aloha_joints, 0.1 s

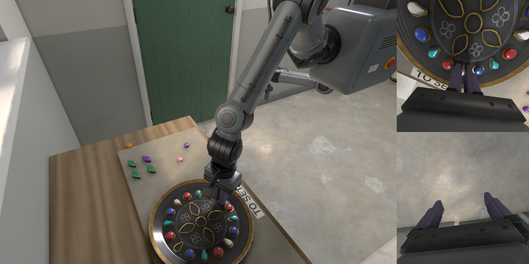R joints 21 -7 -18 65 1 -87 18, 528 -81 577, 0 0 -100, 0 100 0, 94. L joints 31 139 -121 105 -10 26 -5, -140 673 816, 0 0 -100, 92 38 0, 12. Torso joints 293. Base. Camera -474 922 1410, 68 -36 -64, -47 -88 -1
[0.547, 2.431, -2.115, 1.824, -0.174, 0.460, -0.091, 0.13, 0.366, -0.122, -0.306, 1.140, 0.017, -1.525, 0.311, 1.00, 0.293, 0.000, 0.000, 0.000]

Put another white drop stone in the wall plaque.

[0.557, 2.419, -2.125, 1.820, -0.170, 0.448, -0.091, 0.06, 0.366, -0.122, -0.306, 1.140, 0.017, -1.525, 0.311, 1.00, 0.293, 0.000, 0.000, 0.000]
